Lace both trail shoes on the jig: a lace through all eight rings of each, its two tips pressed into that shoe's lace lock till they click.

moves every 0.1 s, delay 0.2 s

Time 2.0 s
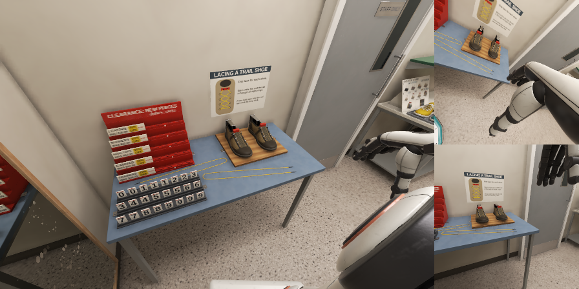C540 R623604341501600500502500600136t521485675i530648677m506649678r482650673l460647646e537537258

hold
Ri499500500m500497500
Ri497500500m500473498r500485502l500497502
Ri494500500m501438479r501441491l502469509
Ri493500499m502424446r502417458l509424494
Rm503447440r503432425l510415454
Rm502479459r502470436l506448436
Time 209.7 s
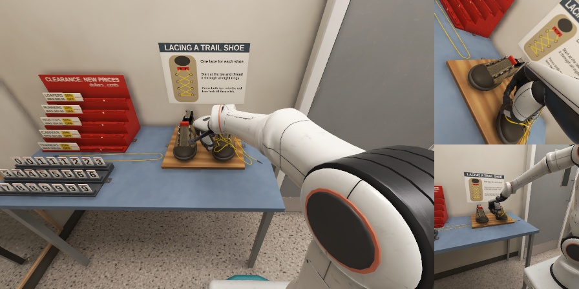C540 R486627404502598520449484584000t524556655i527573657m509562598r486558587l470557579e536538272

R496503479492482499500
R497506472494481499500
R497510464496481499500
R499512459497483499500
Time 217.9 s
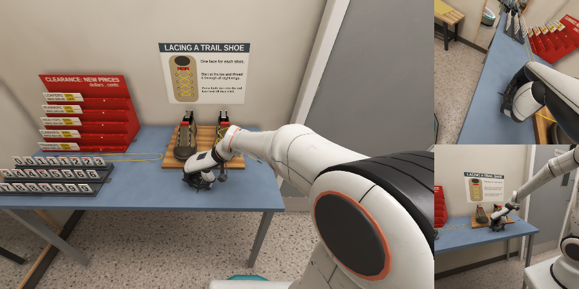C540 R482649362500600500404500528000t524558655i526575656m510561597r486557587l470557578e538538269

R500493497
R501498499t503520488m500501497r499501497l500501497
hold
Rm500502498r499502498
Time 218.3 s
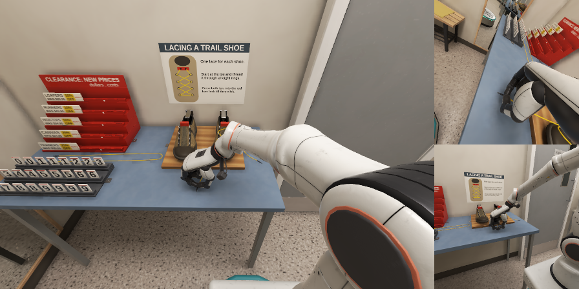C540 R482645361500600500404500528000t524558655i527575657m510561592r486558583l470558575e538537266

hold
R492496497501500500500m500502498r500502499l500500499
R477491491502500500500
R463485484504500500500
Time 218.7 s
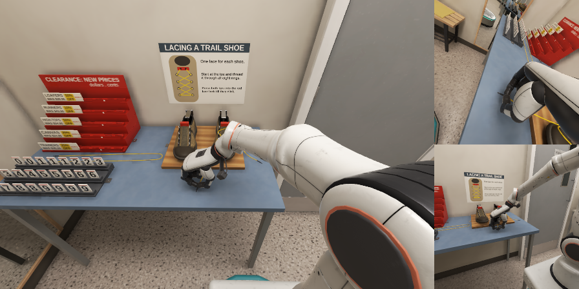C540 R481645361500600500404500528000t524558655i527575657m510563590r486560580l469559573e538537266

R453481480506500500500
R447479478506500500500
R446479478506500501500
R448479479506499501500
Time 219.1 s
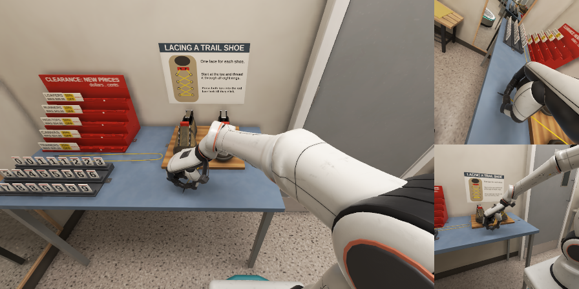C540 R464638354501600506404499529000t524558655i527575657m510564589r486561580l469559572e540537260

R449479479506499501500
R455482482505500502500
R465485487504502502500
R479489494502507502500
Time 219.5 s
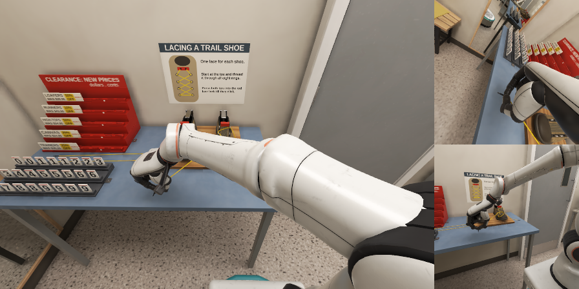C540 R441629346502599515404497528000t524558655i527575657m510564589r486561580l469559572e540537259

R493492502500514503500
R504494509498520503500
R510495513498523503500
R511496515498524502500
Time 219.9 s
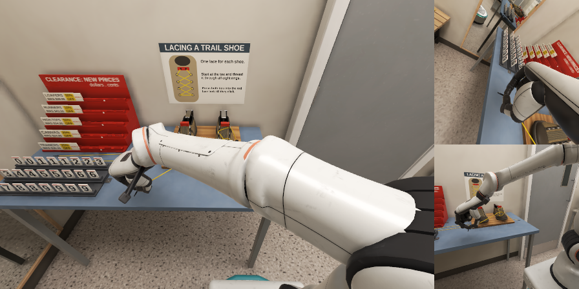C540 R434625345502599516410495543000t524558655i527575657m510564589r486561580l469559572e540537259

R512496516498525502500
R513495517498527502500
R515495519497530501500
R516495520497532501500
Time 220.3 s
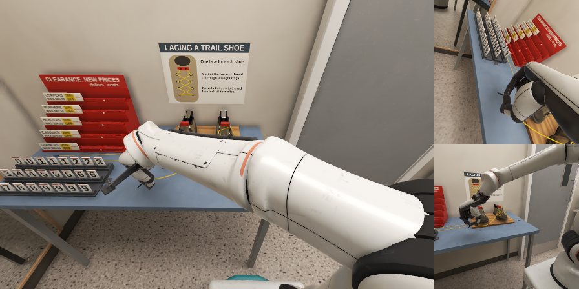C540 R438624351502599510432494573000t524558655i527575657m510564589r486561580l469559572e540537260

R518494523497538502500
R521494527498544504500
R523494529499546506500
R524495529500546507500
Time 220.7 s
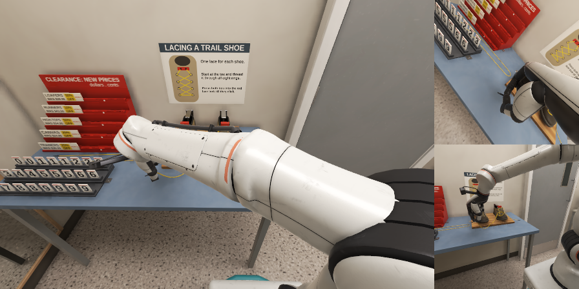C540 R445621361499600503481497598000t524558655i527575657m510564589r486561580l469559572e534537264

R524495530502548508500
R523496529503547509500
R522497528504545510500
R522497528504546510500
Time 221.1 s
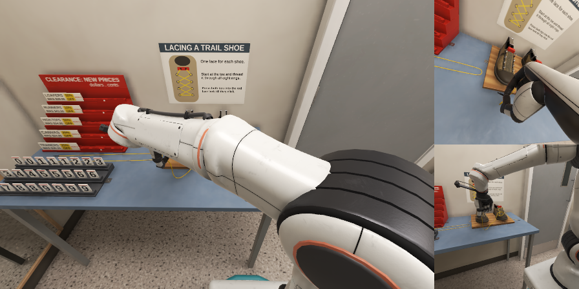C540 R454619374487599508550500587000t524558655i527575657m510564589r486561580l469559572e526539272

R522497529502546511500
R522497529501546513500
R522497530499546516500
R522497530497544519500
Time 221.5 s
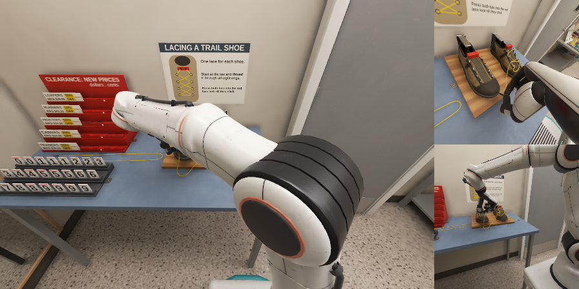C540 R463617387479595524593511536000t524558655i527575657m510564589r486561580l469559572e518543283

R522496530496541522500
R523495531495540525500
R522495530494539527500
R522495529495538528500
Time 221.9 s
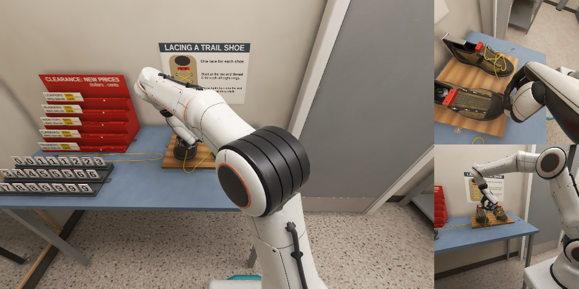C540 R472615401471588538587541472000t524558655i527575657m510564589r486561580l469559572e517550298

R521494528496537527500
R520493525496533524500
R521494518496527519500
R524493511497521515500
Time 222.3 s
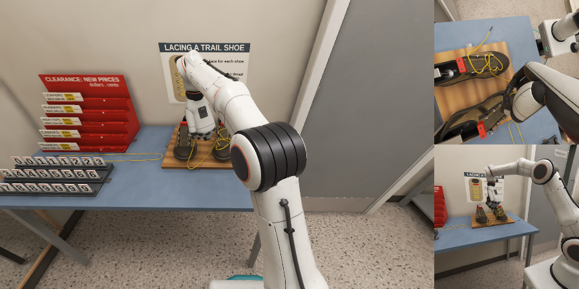C540 R480613415463578551536562430000t524558655i527575657m510564589r486561580l469559572e524553307

R528491504499516509500
R533490499499512505500
R537489495498510502500
R539491494497510500500
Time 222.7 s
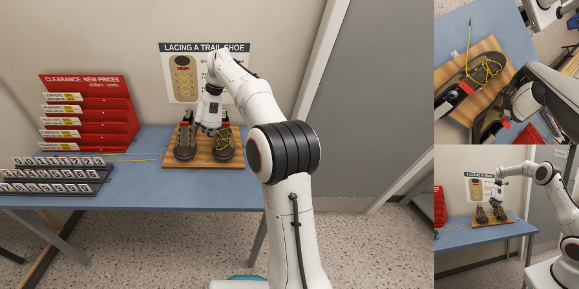C540 R491610419467574558501562422000t524558655i527575657m510564589r486561580l469559572e531551306

R530500495497509499500
R518511497497508499500
R508524499497508499500
R502532500498508499500
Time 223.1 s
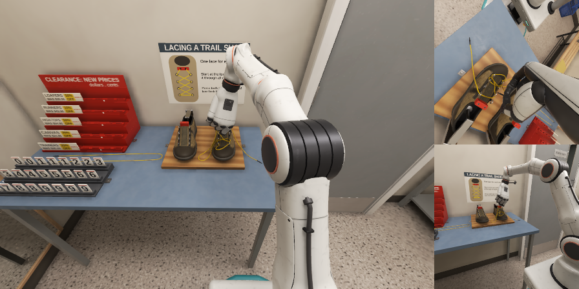C540 R505609418475576560489559420000t524558655i527575657m510564589r486561580l469559572e534550304

R500529501498507499500
R500519502499505499500
R500508507
R500500513
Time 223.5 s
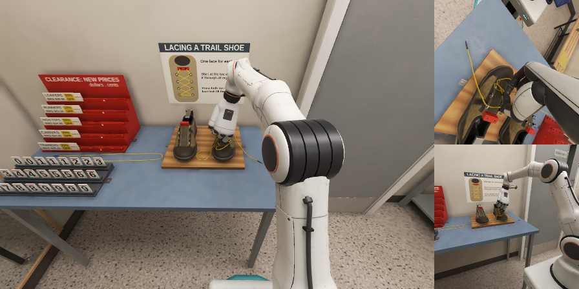C540 R507621419482578559481557420000t524558655i527575657m510564589r486561580l469559572e534551305

R501497511
hold
hold
hold
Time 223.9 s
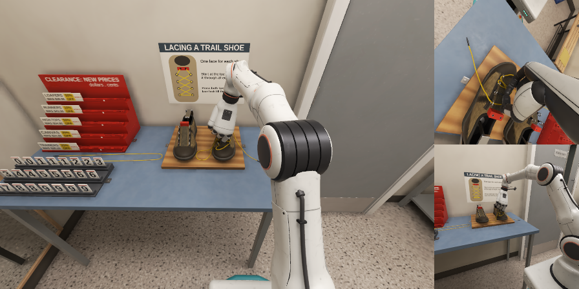C540 R507622423483579559480556420000t524558655i527575657m510564589r486561580l469559572e533553310

hold
hold
R501499499
R504500499
R506500499
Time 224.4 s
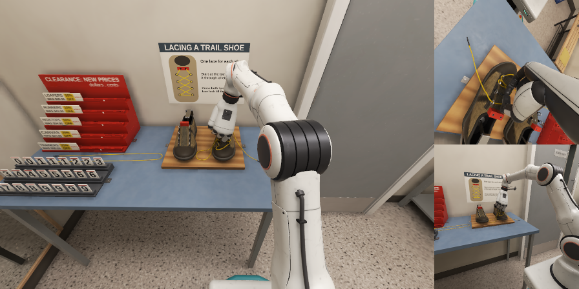C540 R507622423483579560480557420000t524558655i527575657m510564589r486561580l469559572e534553309

R505500499
hold
hold
hold
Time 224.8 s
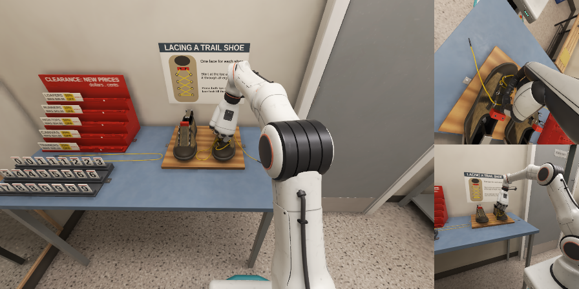C540 R508623423483579560480557420000t524558655i527575657m510564589r486561580l469559572e534553309

hold
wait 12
R505500500
R508500500
R507500499
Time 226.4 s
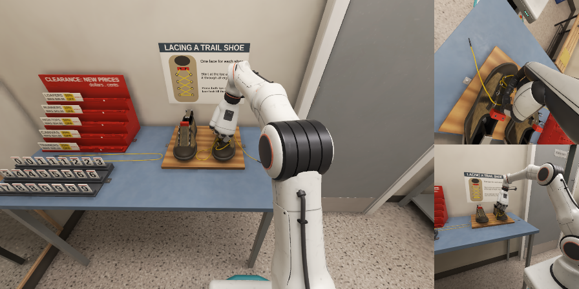C540 R509623423483579560481557420000t524558655i527575657m510564589r486561580l469559572e534553309

hold
hold
R500499499
hold
hold
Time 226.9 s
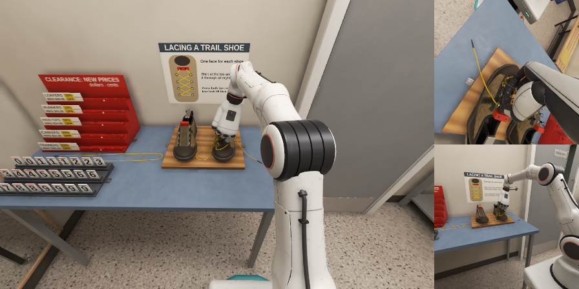C540 R511623423483579560480557420000t524558655i527575657m510564589r486561580l469559572e535553309

hold
R500499499
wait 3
R505499499
R508500499
R506499499
hold
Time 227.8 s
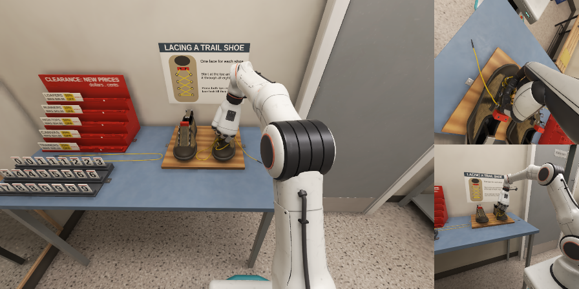C540 R512623423483579560481557420000t524558655i527575657m510564589r486561580l469559572e535553309

R502498499
hold
Ri504481488
Rt502513492i502487492m500499504r500499502l501499502
Rt501500497i501500497m499499506r500496505l501497508
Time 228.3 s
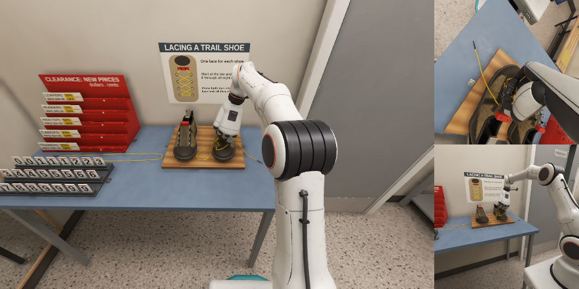C540 R512623423483579559480556420000t524558655i527575657m510564589r486561580l469559572e535553309

Rt500492499i499509499m499498513r500497512l500499508
Rt500490500i499510500m500499507l501498509
Rt501490502i499509502l501499506
Rt500495501i499503501m500500503r500500503
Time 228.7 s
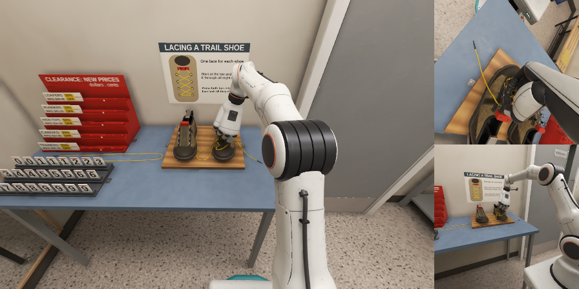C540 R512623423483579560480557420000t524554653i526580655m509562599r486557589l469557580e536553309

Rt500499500
R500499499
R498494496m500500503
R496490493
